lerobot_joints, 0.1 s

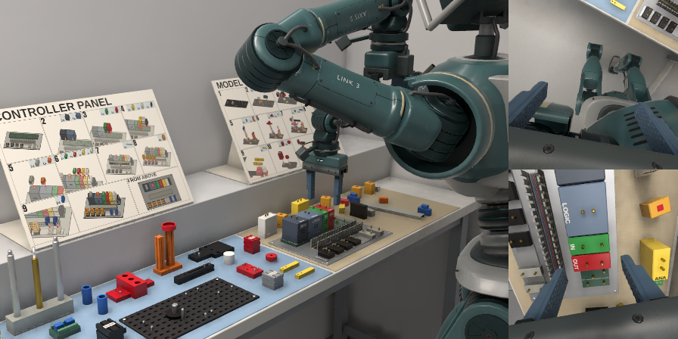R joints 82 41 -97 105 -100 80 160, 435 -160 896, 0 0 -100, 100 -9 0, 68. L joints 118 43 -56 140 -35 103 -70, 165 155 1195, 0 0 -100, 0 -100 0, 110. Torso joints 423. Base. Camera -240 1248 1416, 52 -81 -28, -84 -54 0
{"right_j1.pos": 81.5, "right_j2.pos": 41.5, "right_j3.pos": -96.6, "right_j4.pos": 105.4, "right_j5.pos": -99.7, "right_j6.pos": 80.0, "right_j7.pos": 160.3, "right_grip.pos": 62, "left_j1.pos": 118.3, "left_j2.pos": 43.4, "left_j3.pos": -56.4, "left_j4.pos": 139.9, "left_j5.pos": -34.6, "left_j6.pos": 102.9, "left_j7.pos": -69.9, "left_grip.pos": 100, "t1.pos": 422.7, "forward.pos": 0.0, "left.pos": 0.0, "turn_left.pos": 0.0}

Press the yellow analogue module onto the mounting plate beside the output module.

{"right_j1.pos": 82.0, "right_j2.pos": 41.3, "right_j3.pos": -97.0, "right_j4.pos": 103.9, "right_j5.pos": -99.1, "right_j6.pos": 79.5, "right_j7.pos": 139.5, "right_grip.pos": 62, "left_j1.pos": 118.3, "left_j2.pos": 43.4, "left_j3.pos": -56.4, "left_j4.pos": 139.9, "left_j5.pos": -34.6, "left_j6.pos": 102.9, "left_j7.pos": -69.9, "left_grip.pos": 100, "t1.pos": 422.7, "forward.pos": 0.0, "left.pos": 0.0, "turn_left.pos": 0.0}
